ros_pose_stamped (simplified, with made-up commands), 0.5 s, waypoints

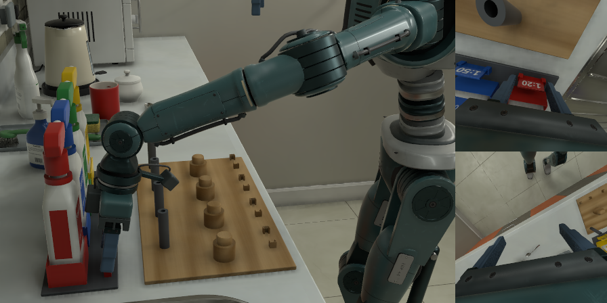R 371 -190 317, 0 0 -100, 0 100 0, 110. L 549 545 34, 19 6 -98, -30 95 0, 62. Base. Camera 239 1368 569, 12 -92 -38, -99 -13 0
right_pose: {position: {x: 0.3706, y: -0.1902, z: 0.3172}, orientation: {x: 0.000, y: 1.000, z: 0.000, w: 0.000}}
right_gripper: {position: 0.1100}
left_pose: {position: {x: 0.5489, y: 0.5450, z: 0.0341}, orientation: {x: -0.152, y: 0.983, z: 0.014, w: 0.098}}
left_gripper: {position: 0.0619}
base: {forward: 0.0000, left: 0.0000, turn_left: 0.000}

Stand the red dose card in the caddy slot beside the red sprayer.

right_pose: {position: {x: 0.3706, y: -0.1901, z: 0.3172}, orientation: {x: 0.000, y: 1.000, z: 0.000, w: 0.000}}
left_pose: {position: {x: 0.5269, y: 0.5280, z: 0.0967}, orientation: {x: -0.152, y: 0.983, z: 0.014, w: 0.098}}
left_gripper: {position: 0.1096}
base: {forward: 0.0001, left: 0.0000, turn_left: 0.000}
